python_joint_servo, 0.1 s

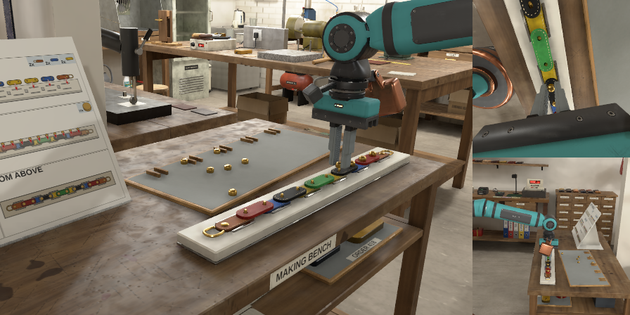R joints 13 3 99 0 77 96, 669 -139 53, 0 0 -100, 95 -32 0, 14. Camera 512 704 333, 38 -87 -32, -91 -41 2
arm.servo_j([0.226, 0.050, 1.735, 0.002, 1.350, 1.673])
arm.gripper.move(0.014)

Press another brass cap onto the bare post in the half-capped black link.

arm.servo_j([0.226, 0.052, 1.747, 0.002, 1.336, 1.674])
arm.gripper.move(0.000)
